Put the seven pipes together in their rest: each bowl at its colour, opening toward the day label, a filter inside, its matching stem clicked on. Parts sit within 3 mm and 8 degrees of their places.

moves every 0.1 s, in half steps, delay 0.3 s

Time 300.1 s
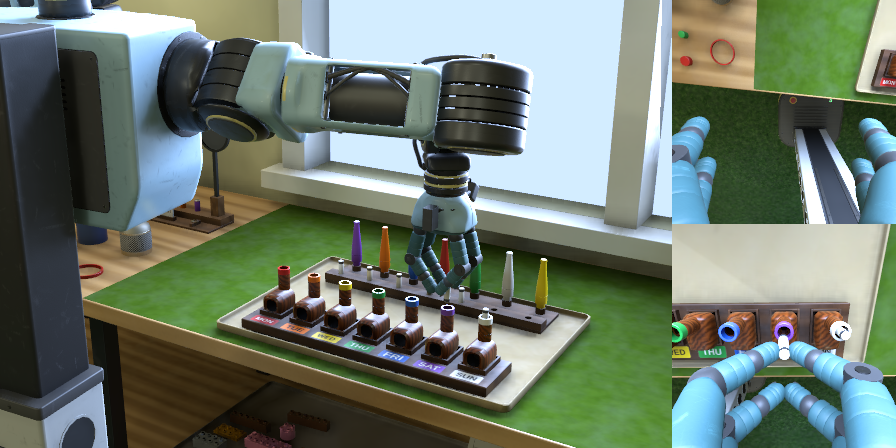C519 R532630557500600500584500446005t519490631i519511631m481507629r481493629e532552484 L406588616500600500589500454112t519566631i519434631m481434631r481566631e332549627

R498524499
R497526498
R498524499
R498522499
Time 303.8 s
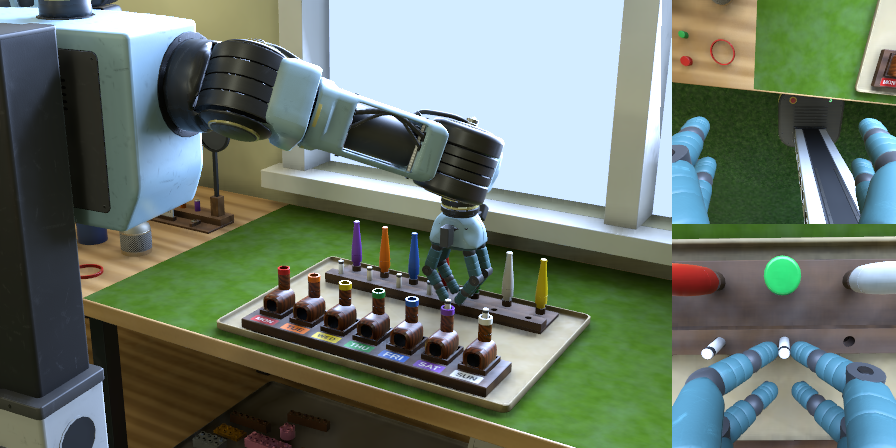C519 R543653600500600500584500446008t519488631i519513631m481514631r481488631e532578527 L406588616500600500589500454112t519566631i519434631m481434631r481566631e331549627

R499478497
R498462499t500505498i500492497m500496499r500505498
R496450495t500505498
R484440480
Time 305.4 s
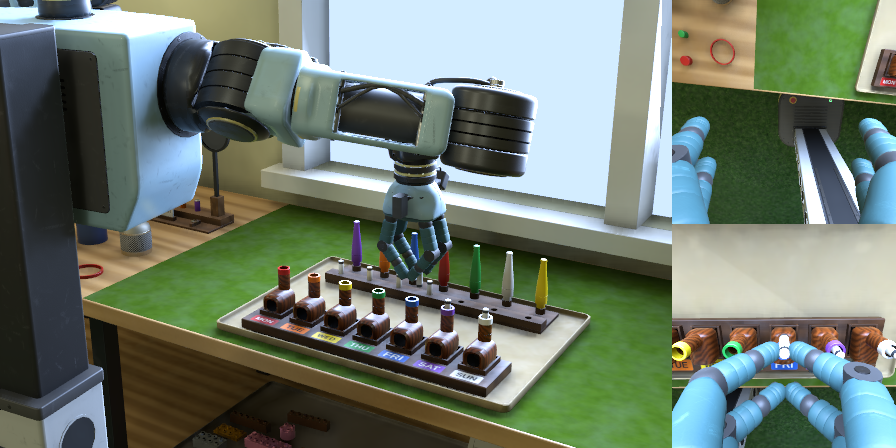C519 R522630568501600501584500446005t519490631i519511631m481508629r481494629e535560493 L406588616500600500589500454112t519566631i519434631m481434631r481566631e332549627

hold
hold
hold
R499502502498500499500
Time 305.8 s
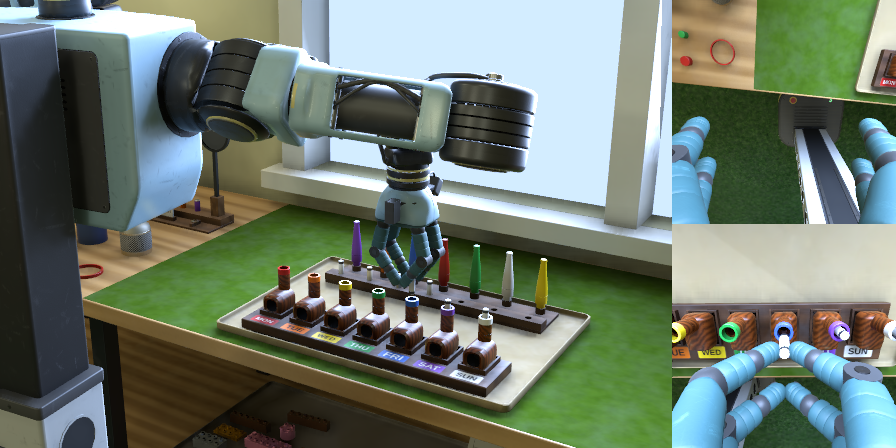C519 R520630565500600500584500446005t519490631i519511631m481508629r481494629e534559491 L406588616500600500589500454112t519566631i519434631m481434631r481566631e332549627

R499508502
R499516502
R499520502
R498524499
R498526499
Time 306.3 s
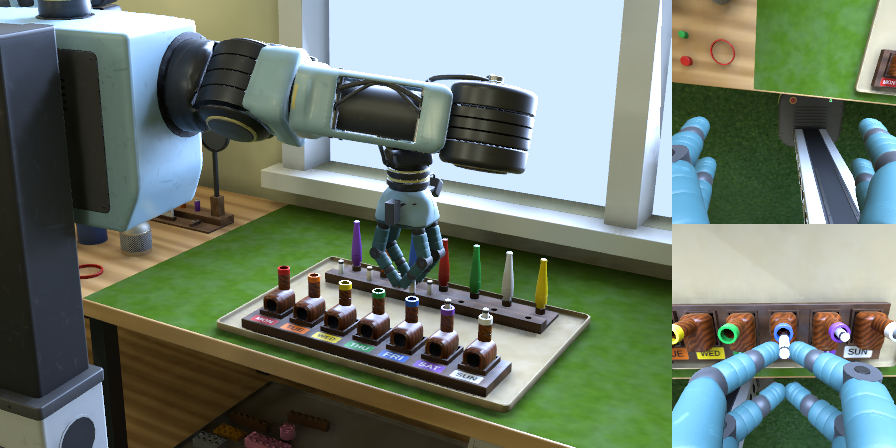C519 R520631565500600499584500446005t519490631i519511631m481508629r481494629e535559492 L406588616500600500589500454112t519566631i519434631m481434631r481566631e332549627

R498524499
R498522499
hold
R498506499
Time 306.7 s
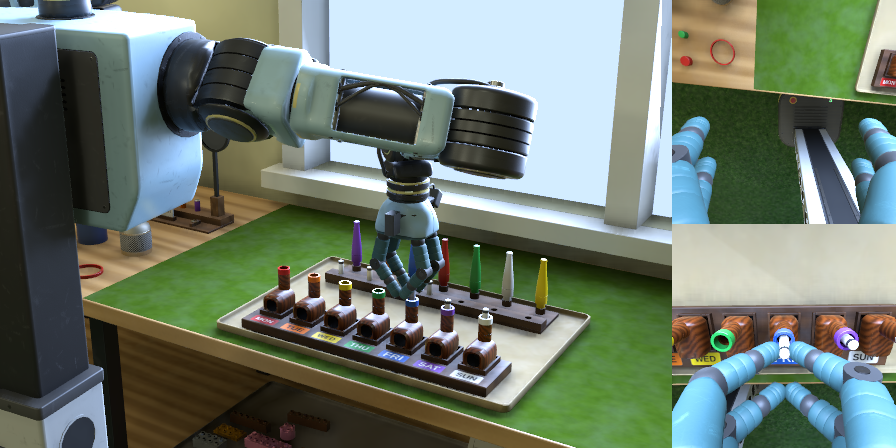C519 R520636565500600499584500446005t519490631i519511631m481508629r481494629e535561493 L406588616500600500589500454112t519566631i519434631m481434631r481566631e332549627

hold
hold
hold
R498498499t500502500i500496499m500499500r500501500
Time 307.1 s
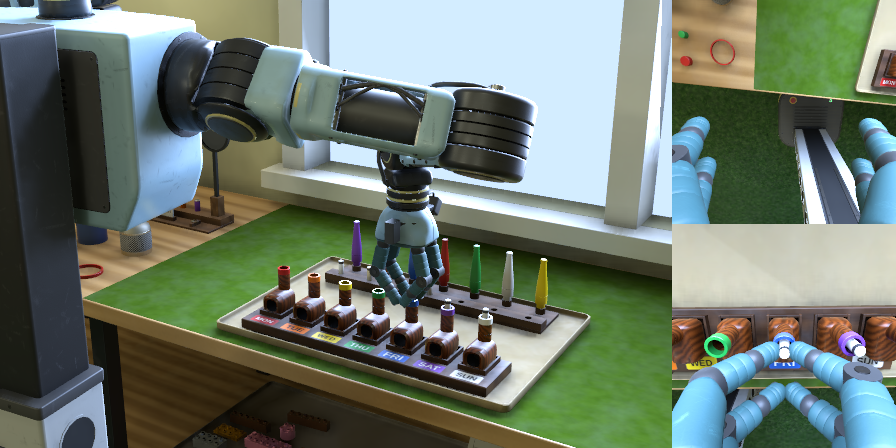C519 R520638565500600499584500446005t519490631i519511631m481508629r481494629e535562493 L406588616500600500589500454112t519566631i519434631m481434631r481566631e332549627

R498494499t501500500i500499500m500499500r500499500
R501484503t500498500i500502500m500502500r500498500
R504474512t500496500i500504500m500505500r500496500
R515468543t499489499i500511499m500512500r500489500
R522470576m500511501r500488501
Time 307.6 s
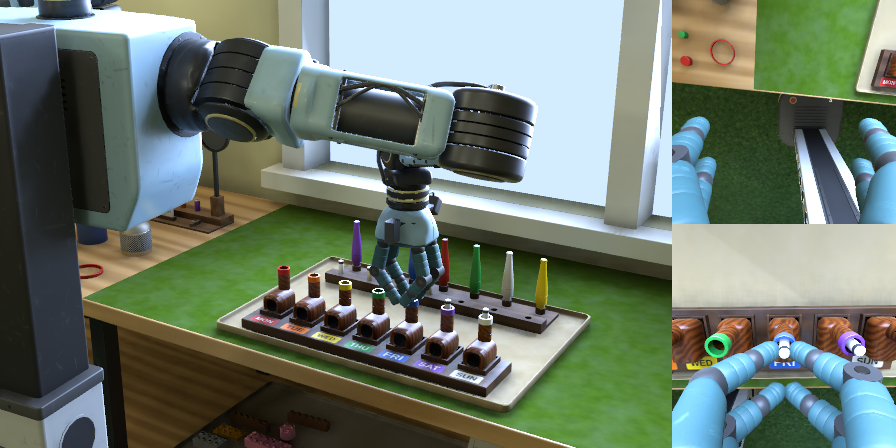C519 R520638565500600499584500446006t519489632i519512632m481508630r481493630e535562493 L406588616500600500589500454112t519566631i519434631m481434631r481566631e332549627

R527486609t500493500i500507500r500490501
R526508627i500502500m500505501r500494501e502550616
R523536632
R522556627r500498501
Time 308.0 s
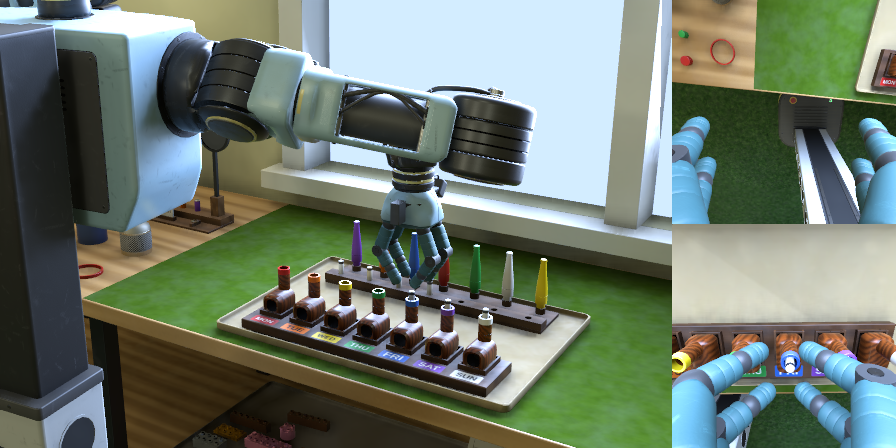C519 R523633574500600499584500446025t518479631i519521631m481518630r481483630e536564498 L406588616500600500589500454112t519566631i519434631m481434631r481566631e332549627

R521564610
R523560589504500498500
R519546563
R514532540
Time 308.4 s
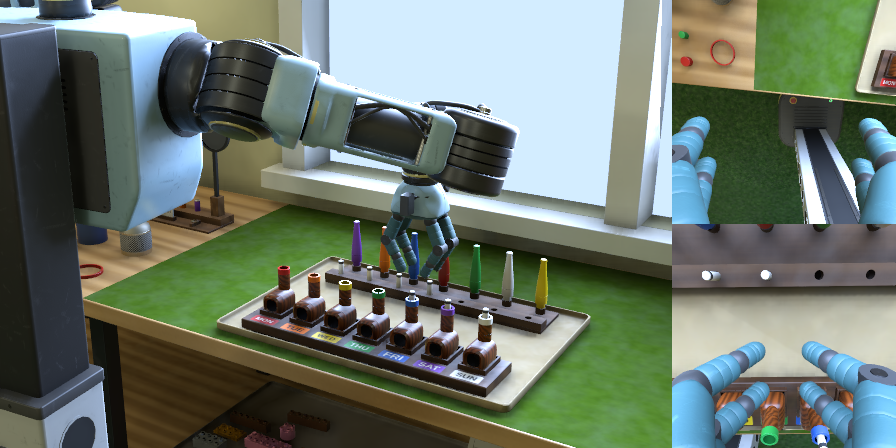C519 R527639597499600498584500446027t519478631i519522631m481521631r481479631e535573519 L406588617500600500589500454112t519566631i519434631m481434631r481566631e332549627

hold
R503508507
hold
hold
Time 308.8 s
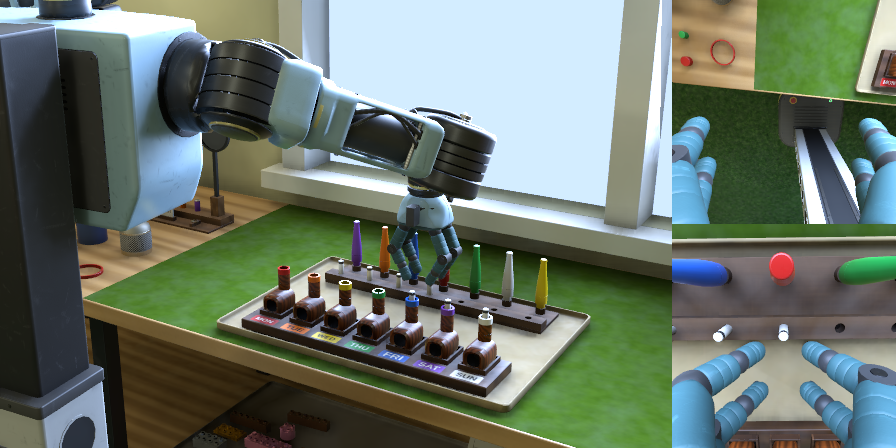C519 R530647608499600499584500446027t519478631i519522631m481521631r481479631e530578532 L406588617500600500589500454112t519566631i519434631m481434631r481566631e331549627

hold
R499514497t500505500i500495500m500496500r500506500
R499528497
R499528497t500506500i500495500m500496500r500506500
R499520497t500506500i500495500m500496500r500506500
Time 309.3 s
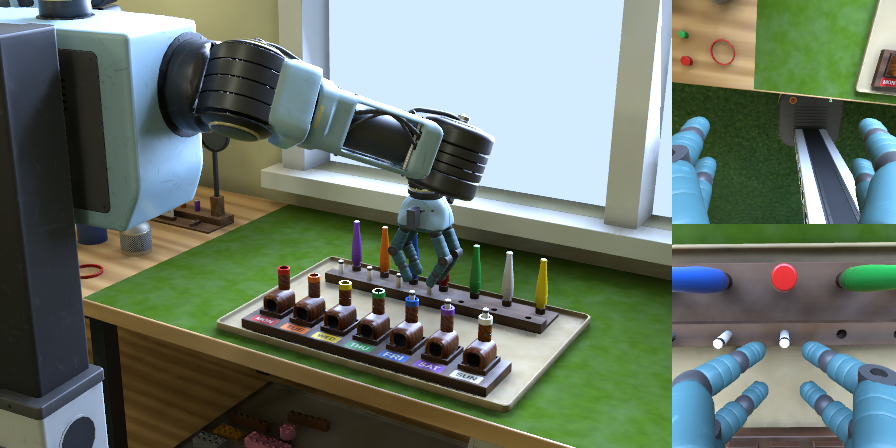C519 R531648608500600500584500446027t519478631i519522631m481521631r481479631e530579533 L406588616500600500589500454112t519566631i519434631m481434631r481566631e331549627

Rt500506500i500495500m500496500r500506500
Rt500506500i500495500m500496500r500506500
Ri500495500m500496500
Ri500496500m500496500
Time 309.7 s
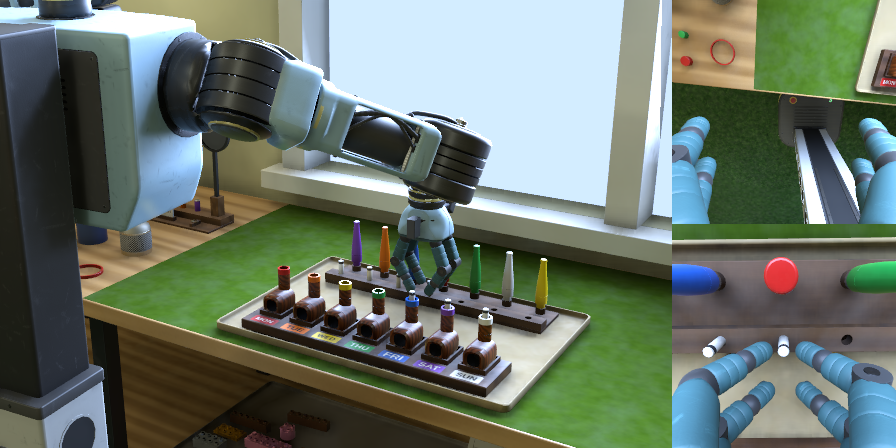C519 R531652608500600500584500446015t519484631i519516631m481517631r481485631e529580533 L406588617500600500589500454112t519566631i519434631m481434631r481566631e331549627

Ri500499499m500499500r500502499
R498496499t500505498i500494497m500496498r500506497
R498488499i500493497m500496498r500507497
R498478499t500506498m500495498
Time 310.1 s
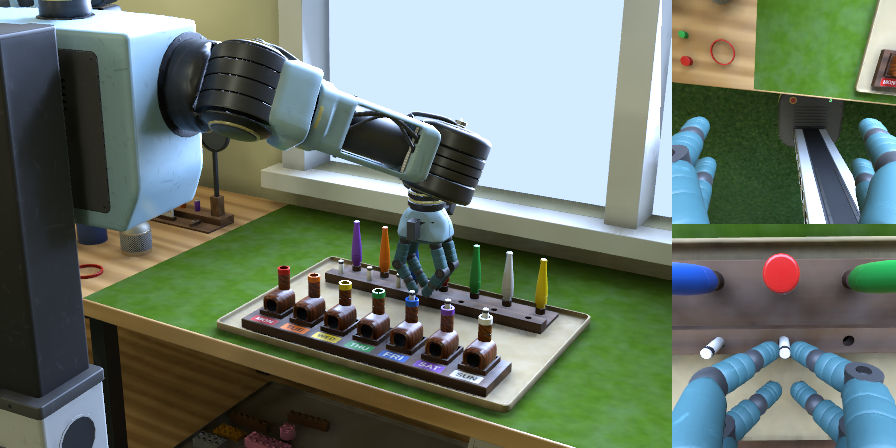C519 R531653608500600500584500446006t519489632i519512632m481512631r481491631e529580533 L406588616500600500589500454112t519566631i519434631m481434631r481566631e331549627

R499462497
R497450493
R485442478
R473438458
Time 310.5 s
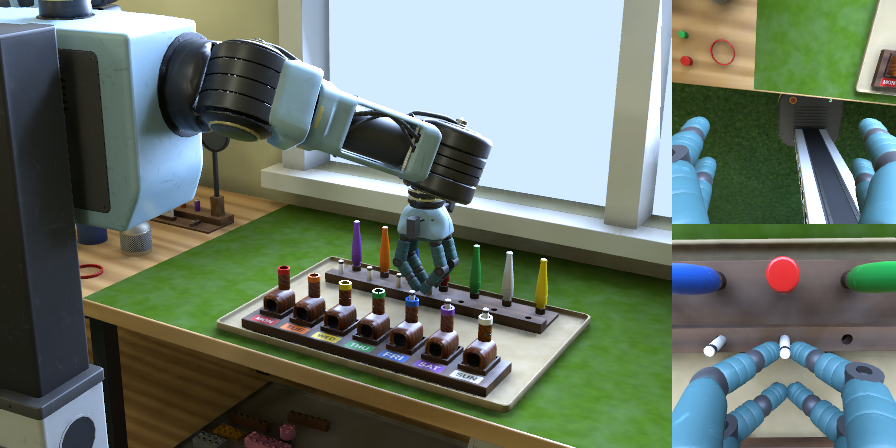C519 R531651608500600500584500446005t519490631i519512631m481510630r481495629e529580533 L406588617500600500589500454112t519566631i519434631m481434631r481566631e331549627

R452438428
R438440402
R426444387
R424452383
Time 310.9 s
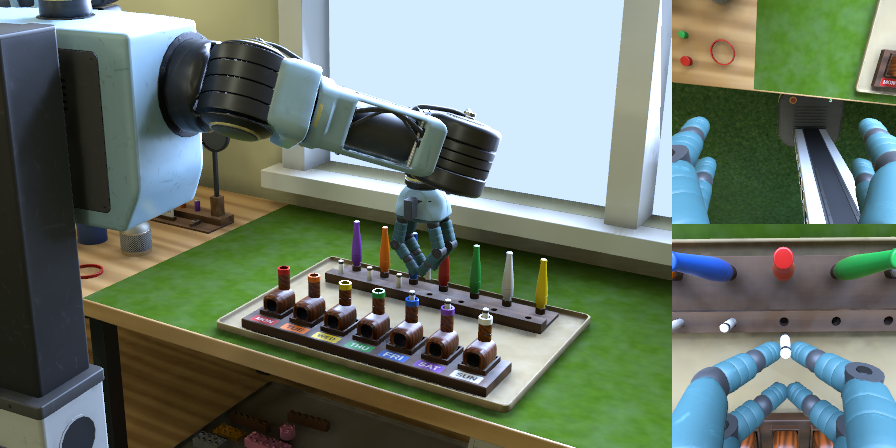C519 R529643606500600500584500446005t519491631i519512631m481509629r481495629e532576529 L406588617500600500589500454112t519566631i519434631m481434631r481566631e331549627

R427468389
R437484403
R453496426
R468500450
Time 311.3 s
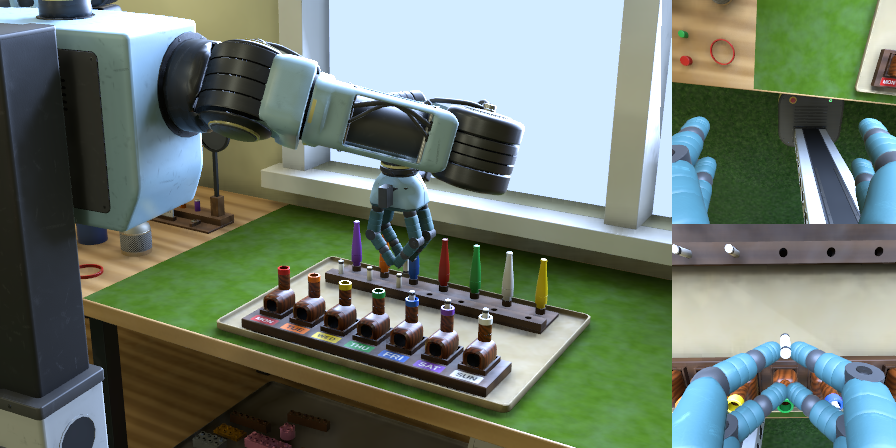C519 R517632588501600501584500446005t519491631i519512631m481509629r481495629e536571513 L406588616500600500589500454112t519566631i519434631m481434631r481566631e331549627

R482502473
R492502487
hold
hold
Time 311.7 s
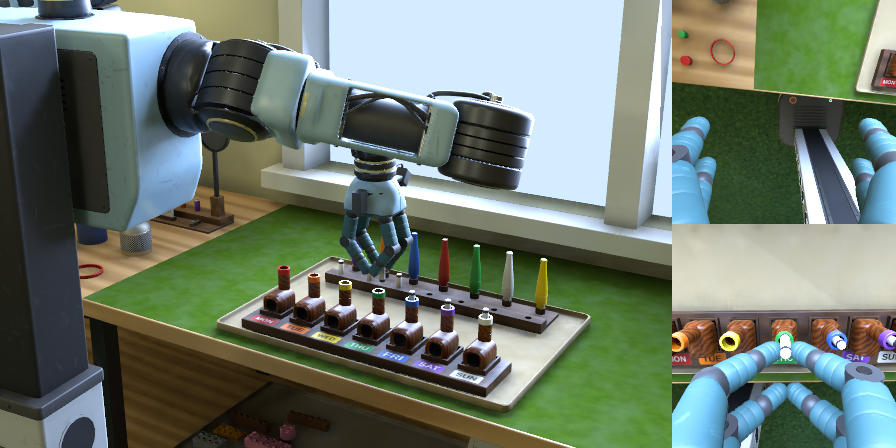C519 R509630574501600501584500446005t519491631i519512631m481509629r481495629e536567503 L406588616500600500589500454112t519566631i519434631m481434631r481566631e332549627

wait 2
R498498499
R497500501
R499506502498500499500
R499512502
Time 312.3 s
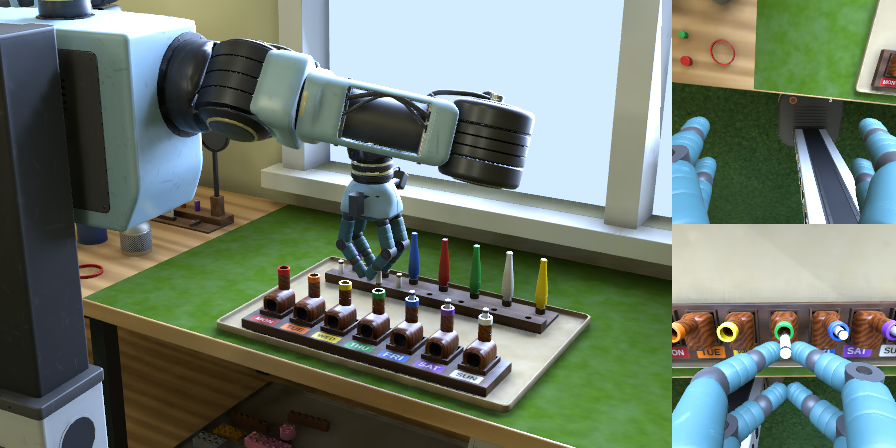C519 R508630572500600500584500446005t519491631i519512631m481509629r481495629e536566502 L406588616500600500589500454112t519566631i519434631m481434631r481566631e332549627

R499518502
R500524500
R498526499
R499526497
